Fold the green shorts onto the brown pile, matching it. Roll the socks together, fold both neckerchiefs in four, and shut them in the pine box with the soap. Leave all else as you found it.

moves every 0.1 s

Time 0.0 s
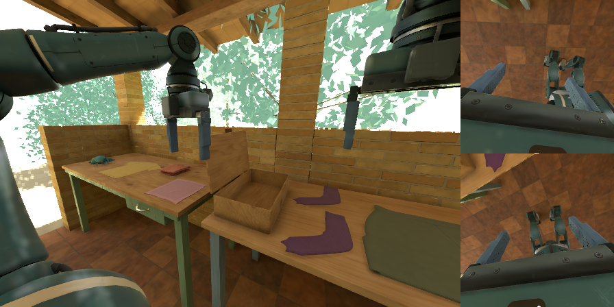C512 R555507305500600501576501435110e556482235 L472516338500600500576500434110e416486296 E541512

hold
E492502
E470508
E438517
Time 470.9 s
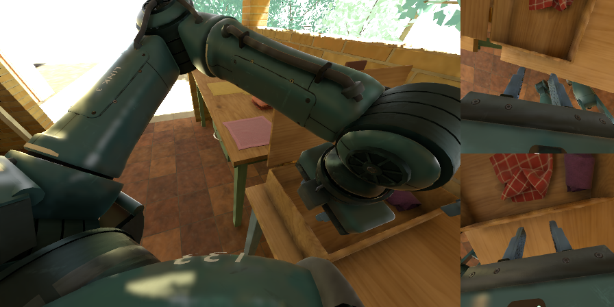C542 R617574297494598520595500530044e626522211 L536566294516594530532524408044e474504329 E528542

hold
B500500500 E499500
E486504
E459512
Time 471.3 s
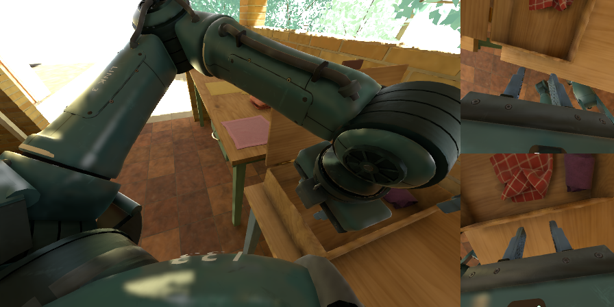C543 R615573301493598520594500533044e626522215 L534566295515594531535524409044e472503329 E526542

E425521
E399528
E389531
E399528
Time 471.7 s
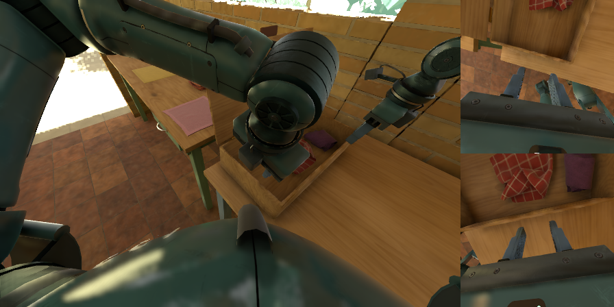C549 R578572344486598515573500568044e623520270 L507564307502594534568524431044e436502312 E503549

E428520
hold
hold
hold
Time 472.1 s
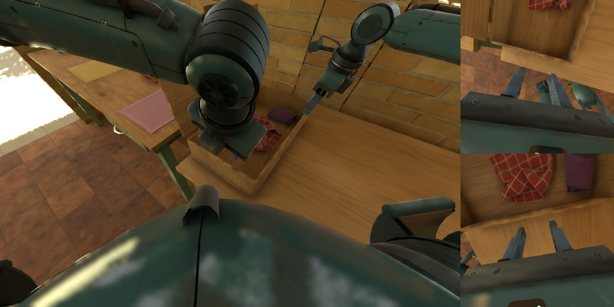C552 R556571358483598512559500581044e614520294 L493563308495594534580524445044e422501300 E492552

hold
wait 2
R499500501
R496500506
R492500513
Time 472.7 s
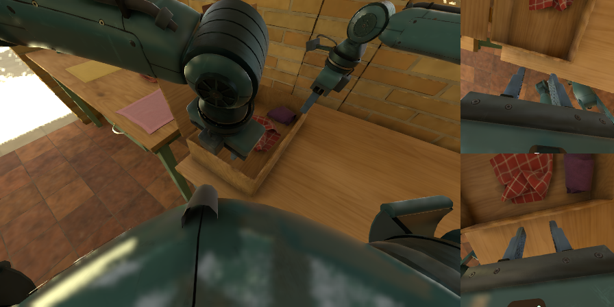C552 R555571360483598512559500581044e613519295 L493563308495594534580524445044e422501300 E492552

R488501522
R484502528501500501500
R481502533
R479503536502501501500
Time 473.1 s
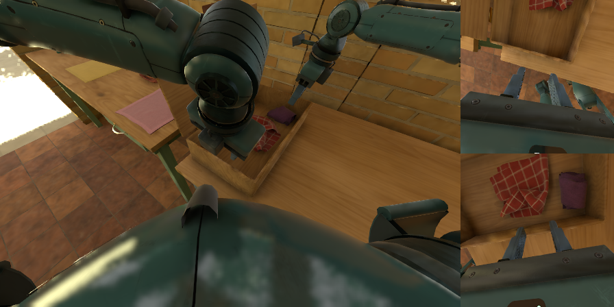C552 R547572372482598513559500581044e605518304 L493563308495594534580524445044e422501300 E492552

R479505535502501501500e471498524
R480506533502500502500e472501522
R481506531e472503520
R483507529501500501500e473505517
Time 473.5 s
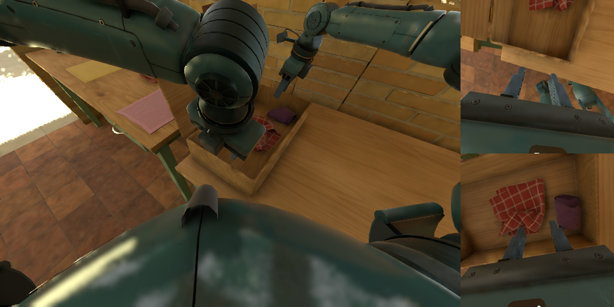C552 R539574386480597514559500581044e592519314 L493563308495594534580524445044e422501300 E492552

R484508526502500501500e474506516
R485509523502501502500
R487511520
R488513517
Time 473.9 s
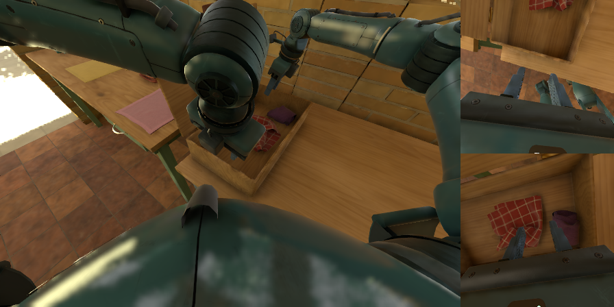C552 R532579396478596516560501580044e581522320 L493563308495594534580524445044e422501300 E492552

R489519516500500501500
R489525514499500501500
R490531512499500501500
R491535511499500501500
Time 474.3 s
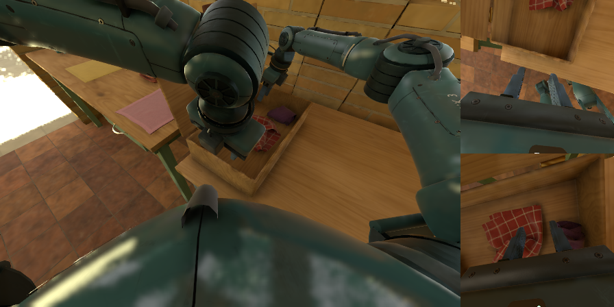C552 R528590401476596514560503580044e571529324 L493563308495594534580524445044e422501300 E492552

R494536509499500501500
R495532507499500501500
R496525504
R497517502
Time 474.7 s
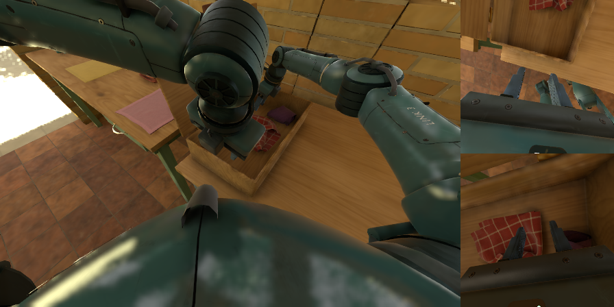C552 R526603404475596512560505580044e563539326 L493563308495594534580524445044e422501300 E492552

R499509501
hold
hold
hold
R500503500
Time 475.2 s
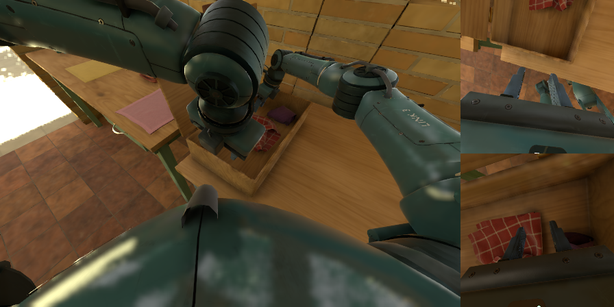C552 R525605404475596513560505580044e562540326 L493563308495594534580524445044e422501300 E492552

R499507499
R498512498
R497515498e497505500
R497517498e494505501
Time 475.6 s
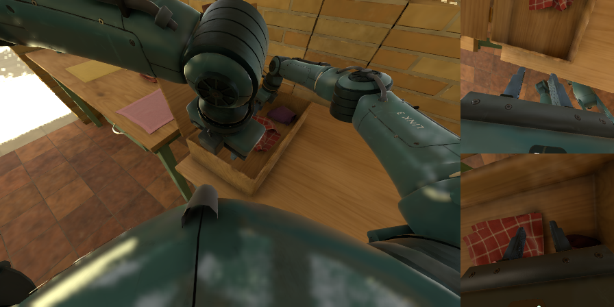C552 R524610403475596513560505580044e561542326 L493563308495594534580524445044e422501300 E492552

R497516498
R497514498
R498510499
hold
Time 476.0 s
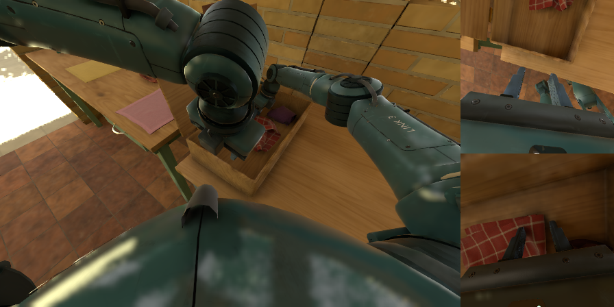C552 R523615402475596513560505580044e559545326 L493563308495594534580524445044e422501300 E492552

hold
hold
R500501500
R500503500
hold
